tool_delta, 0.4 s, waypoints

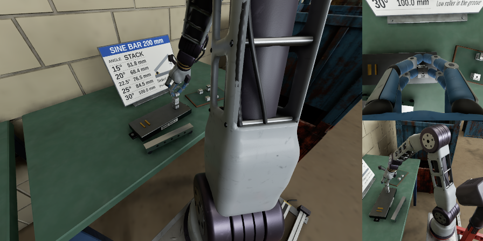R -34 348 615, -29 90 34, 75 -1 66, 0, tips 18 -6 146, 18 7 146, -18 19 146, -18 -18 146. Camera 480, 0 67 75, 100 0 0

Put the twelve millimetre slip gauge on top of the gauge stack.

R500497502501500500501t500502499i500496498m500494498r500506498
